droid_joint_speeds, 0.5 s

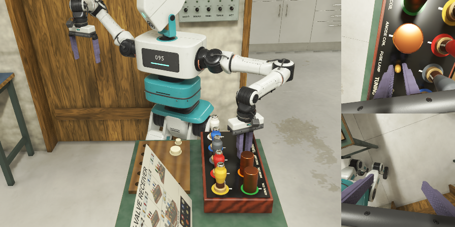R joints 23 127 10 118 -42 102 -151, 254 -359 1145, 0 0 -100, 0 -100 0, 128. L joints 49 92 -48 106 -89 91 -117, 357 498 904, 0 0 -100, 75 -67 0, 23. Torso joints 324. Base. Camera 1426 815 1724, -74 -45 -50, -49 87 -5

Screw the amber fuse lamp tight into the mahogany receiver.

[0.00, 0.00, 0.00, 0.00, 0.00, 0.00, 0.00, 0.00, -0.05, 0.00, 0.05, 0.00, 0.00, 0.00, 1.98, 0.82, 0.000, 0.000, 0.000, 0.000]
